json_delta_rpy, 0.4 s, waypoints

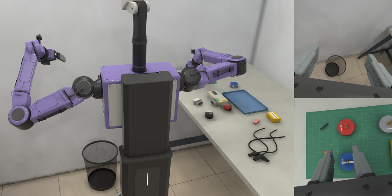R 564 -448 65, 51 11 -86, 21 -98 0, 38. L 428 385 275, 73 -36 -58, -32 -93 17, 94. Base. Camera -1156 251 906, 85 -20 -49, -22 -97 2

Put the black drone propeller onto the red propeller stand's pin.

{"right": {"position": {"x": 79.2, "y": 62.1, "z": -4.0}, "rotation": {"roll": 0.1, "pitch": 0.1, "yaw": 26.1}}, "left": {"position": {"x": 1.0, "y": 0.3, "z": -0.6}}}
